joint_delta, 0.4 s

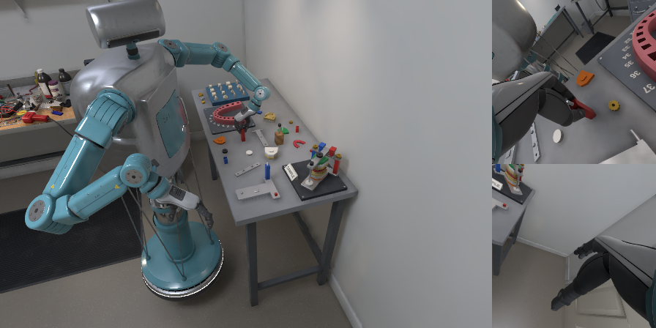R joints -30 50 45 144 58 -83 21, 307 -394 265, 0 0 -100, 100 0 0, 96, tips 15 -12 123, 21 106 124, 4 106 125. L joints 62 60 -92 84 107 -83 -133, 318 362 64, 0 0 -100, 87 49 0, 4, tips 17 -33 124, 16 -60 125, 6 -44 66. Torso joints 399. Base. Camera 588 -933 963, -15 75 -65, 99 17 -4

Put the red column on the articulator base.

R500499501500500500500500 L531549526568521470560496t500494499i500506499m500499498
